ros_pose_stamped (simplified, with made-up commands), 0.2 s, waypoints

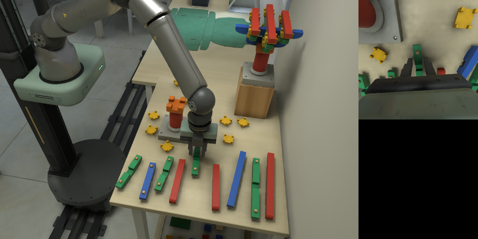R 605 -205 779, 0 0 -100, 100 8 0, 31. Base. Camera 663 -810 1524, -14 70 -70, 98 20 1
pose: {position: {x: 0.6053, y: -0.2050, z: 0.7794}, orientation: {x: -0.679, y: -0.734, z: 0.000, w: 0.000}}
gripper: {position: 0.0306}
base: {forward: 0.0000, left: 0.0000, turn_left: 0.000}

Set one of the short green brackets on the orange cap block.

pose: {position: {x: 0.6053, y: -0.2051, z: 0.7754}, orientation: {x: -0.680, y: -0.733, z: 0.000, w: -0.001}}
